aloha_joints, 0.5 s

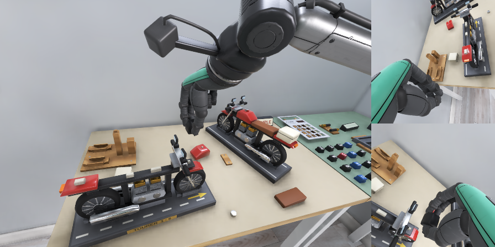R joints 129 55 -84 124 82 -86 64, 488 -120 248, 1 1 -100, 99 10 1, 19, tips 16 29 125, 23 63 126, 6 63 125, -10 43 56, -22 42 51. L joints 149 80 -104 104 122 -83 -24, 468 299 289, -1 -1 -100, -57 82 0, 0, tips 15 -42 124, 24 -50 126, 6 -49 124, -10 -42 60, -21 -40 54. Torso joints 136. Base. Camera 214 -24 431, 81 -24 -53, -24 -97 7
[2.609, 1.391, -1.808, 1.823, 2.136, -1.448, -0.426, 0.00, 0.015, -0.042, 0.124, 0.024, -0.050, 0.126, 0.006, -0.049, 0.124, -0.010, -0.042, 0.060, -0.021, -0.040, 0.054, 2.250, 0.955, -1.469, 2.160, 1.423, -1.502, 1.120, 0.19, 0.016, 0.029, 0.125, 0.023, 0.063, 0.126, 0.006, 0.063, 0.125, -0.010, 0.043, 0.056, -0.022, 0.042, 0.051, 0.136, 0.000, 0.000, 0.000]

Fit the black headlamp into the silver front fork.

[2.609, 1.392, -1.808, 1.823, 2.136, -1.448, -0.427, 0.00, 0.016, -0.045, 0.122, 0.023, -0.048, 0.124, 0.006, -0.048, 0.124, -0.010, -0.042, 0.059, -0.021, -0.040, 0.055, 2.200, 0.982, -1.495, 2.201, 1.362, -1.465, 1.139, 0.04, 0.018, 0.048, 0.119, 0.022, 0.052, 0.122, 0.005, 0.055, 0.121, -0.010, 0.043, 0.056, -0.022, 0.042, 0.051, 0.136, 0.000, 0.000, 0.000]
